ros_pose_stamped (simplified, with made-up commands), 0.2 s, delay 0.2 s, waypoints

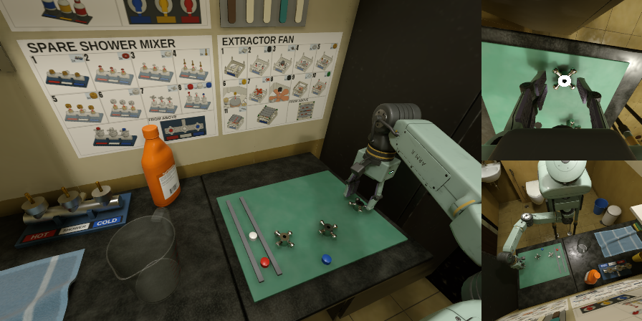R 594 -468 53, 0 0 -100, -97 -24 0, 54. Base. Head -13 34. Camera 242 -21 489, 80 -19 -57, -23 -97 0
pose: {position: {x: 0.5941, y: -0.4682, z: 0.0531}, orientation: {x: 0.787, y: -0.617, z: -0.001, w: 0.002}}
gripper: {position: 0.0543}
base: {forward: 0.0000, left: 0.0000, turn_left: 0.000}
head: {pan: -0.236, tilt: 0.600}

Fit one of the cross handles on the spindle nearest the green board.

pose: {position: {x: 0.5944, y: -0.4685, z: 0.0350}, orientation: {x: 0.791, y: -0.612, z: -0.001, w: 0.001}}
base: {forward: -0.0006, left: 0.0001, turn_left: 0.001}
head: {pan: -0.233, tilt: 0.600}
